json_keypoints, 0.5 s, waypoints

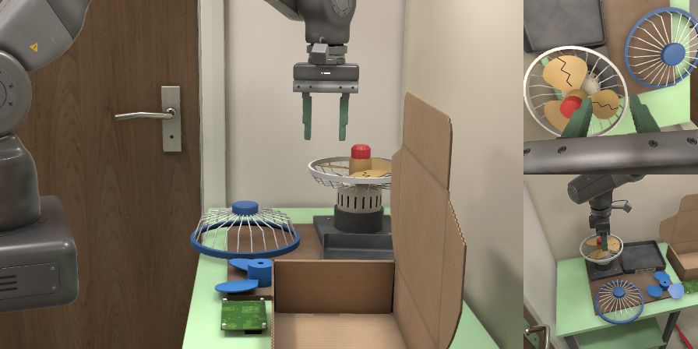R 622 114 202, 0 0 -100, -89 45 0, 49. Camera 104 -1015 416, 33 92 -23, 94 -33 0
{"arm": {"points": [621.8, 113.6, 322.3, 652.5, 98.3, 202.2, 591.0, 129.5, 202.3]}}

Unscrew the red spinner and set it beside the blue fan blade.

{"arm": {"points": [685.7, 101.0, 304.0, 710.6, 77.0, 184.1, 661.2, 125.1, 184.0]}}
